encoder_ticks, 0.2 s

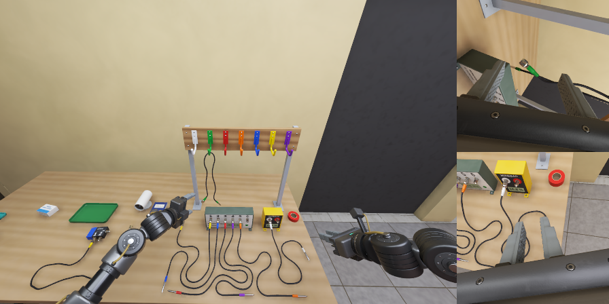R joints 59 75 -85 128 -26 -37 -84, 491 -345 230, 67 23 -71, 33 -94 0, 22. L joints 22 22 -26 94 -20 -34 -56, 671 172 187, 83 -38 -41, 36 -20 91, 75. Torso joints 869. Base. Head 0 31. Camera 139 2 788, 85 0 -52, 0 -100 0
2719,2904,1085,3510,1754,1632,1090,22,2298,2303,1754,3120,1824,1664,1410,75,869,0,0,2048,2048,2406

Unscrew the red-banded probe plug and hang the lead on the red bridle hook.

2719,2904,1085,3510,1754,1632,1090,22,2313,2340,1725,3176,1758,1595,1400,75,869,0,0,2048,2046,2407
